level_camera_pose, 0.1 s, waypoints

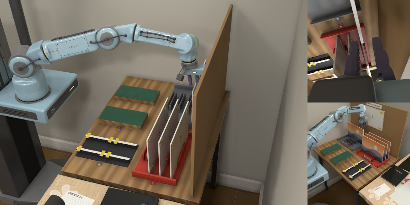R 134 940 1389, 13 99 -4, 94 -13 -30, 20. Base. Camera 1181, -2 60 80, 100 4 0
R534735597513599496594487470020 B500500500

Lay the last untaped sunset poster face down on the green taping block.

B499571500
